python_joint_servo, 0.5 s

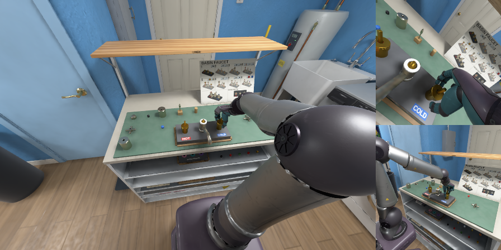R joints 55 6 35 111 25 34 -47, 487 -101 93, -1 0 -100, 99 14 -1, 46, tips 15 16 124, 24 77 125, 6 78 125, -10 40 66, -21 39 60. Torso joints 553. Base. Head -7 46. Camera 21 143 580, 69 -9 -72, -13 -99 0
arm.servo_j([0.963, 0.108, 0.609, 1.942, 0.432, 0.589, -0.817])
arm.gripper.move(0.046)
arm.move_thumb(0.015, 0.016, 0.124)
arm.move_index(0.024, 0.077, 0.125)
arm.move_middle(0.006, 0.078, 0.125)
arm.move_ring(-0.010, 0.040, 0.066)
arm.move_little(-0.021, 0.039, 0.060)
torso.move(0.553)
base.move(0.000, 0.000, 0.000)
head.move(-0.130, 0.800)

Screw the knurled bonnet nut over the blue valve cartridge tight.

arm.servo_j([1.042, 0.497, 0.769, 1.551, 0.325, 1.258, -1.716])
arm.gripper.move(0.047)
arm.move_thumb(0.015, 0.015, 0.124)
arm.move_index(0.024, 0.078, 0.125)
